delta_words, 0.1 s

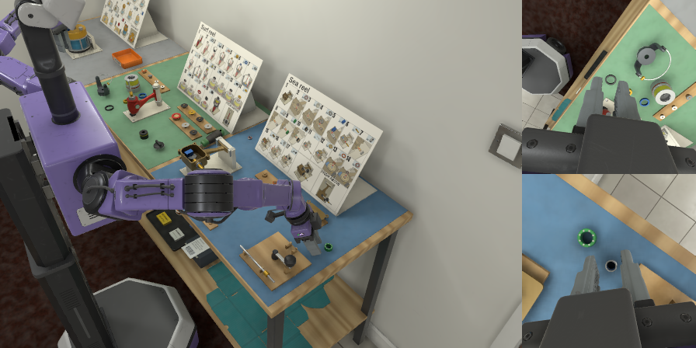R 156 1006 813, 41 91 -6, -13 0 -99, 29. L -743 787 1589, 0 100 0, 44 0 90, 17. Base. Camera 1043, 0 67 74, 100 0 0

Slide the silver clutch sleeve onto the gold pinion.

R right 1 down 2 tipright 1 L left 1 B500500500
